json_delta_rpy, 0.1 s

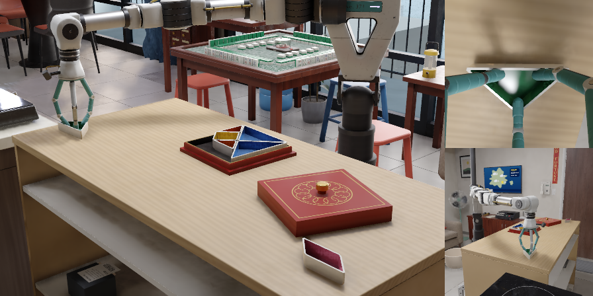R 396 -830 28, 0 -1 -100, -88 -48 0, 41, tips 0 -28 200, 23 14 200, -23 12 197. Base. Camera 2136 81 652, -91 -23 -35, -25 97 -1

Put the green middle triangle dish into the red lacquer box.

{"arm": {"position": {"x": 2.4, "y": 10.4, "z": 16.4}, "rotation": {"roll": -0.1, "pitch": 0.0, "yaw": 3.2}, "grip": 0.40}}
